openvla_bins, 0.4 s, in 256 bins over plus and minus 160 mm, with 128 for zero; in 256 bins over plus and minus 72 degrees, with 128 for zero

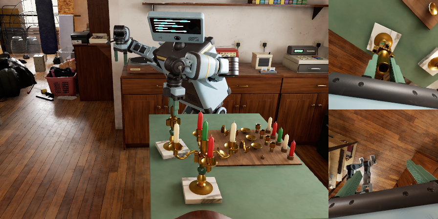R -302 -336 2052, -1 93 38, -63 -30 72, 110. L 41 8 1309, -1 93 38, 45 34 -82, 28. Base. Camera 702, 1 -93 -38

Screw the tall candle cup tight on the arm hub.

128 128 128 128 128 128 255 128 128 128 127 212 162 0 128 128 128
